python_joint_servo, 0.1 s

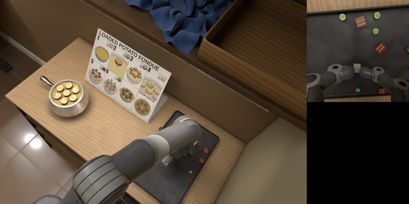R joints 2 32 5 95 -20 62 -21, 638 21 857, 0 0 -100, 99 16 0, 9, tips 0 -19 158, 30 117 163, 0 13 160, -30 117 164. Torso joints 648. Base. Camera 285 -141 1923, 36 35 -87, 79 -61 8
arm.servo_j([0.029, 0.563, 0.088, 1.658, -0.349, 1.075, -0.368])
arm.gripper.move(0.009)
arm.move_thumb(0.000, -0.019, 0.158)
arm.move_index(0.030, 0.117, 0.163)
arm.move_middle(0.000, 0.013, 0.160)
arm.move_ring(-0.030, 0.117, 0.164)
torso.move(0.648)
base.move(0.000, 0.000, 0.000)

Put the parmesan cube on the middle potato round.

arm.servo_j([-0.031, 0.474, 0.099, 1.715, -0.359, 1.114, -0.317])
arm.gripper.move(0.005)
arm.move_thumb(0.000, -0.017, 0.157)
arm.move_index(0.030, 0.116, 0.164)
arm.move_middle(0.000, 0.011, 0.159)
arm.move_ring(-0.030, 0.120, 0.161)
